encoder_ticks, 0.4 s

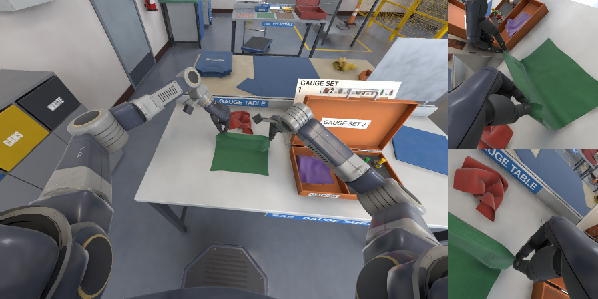R joints 37 61 -74 92 32 -79 47, 585 -155 106, 2 0 -100, 100 -4 2, 0, tips 16 38 125, 17 51 126, 6 45 63, -10 43 56, -22 42 51. L joints 21 82 -82 51 113 -76 -73, 586 63 123, 3 0 -100, 11 99 0, 0, tips 15 -47 124, 15 -60 126, 6 -45 63, -10 -43 56, -22 -42 51. Torso joints 552. Base. Head 5 52. Camera 109 6 606, 61 5 -79, 9 -100 0
2472,2747,1211,3090,2416,1151,2586,0,16,38,125,17,51,126,6,45,63,-10,43,56,-22,42,51,2289,2977,1110,2623,3331,1188,1222,0,15,-47,124,15,-60,126,6,-45,63,-10,-43,56,-22,-42,51,552,0,0,2048,2105,2640

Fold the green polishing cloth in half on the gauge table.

2447,2748,1214,3023,2427,1185,2568,0,19,70,111,23,21,110,6,45,63,-11,43,56,-21,41,52,2241,2966,1119,2522,3334,1170,1170,0,19,-74,111,21,-31,112,6,-45,63,-10,-43,56,-22,-42,51,551,0,0,2048,2105,2640
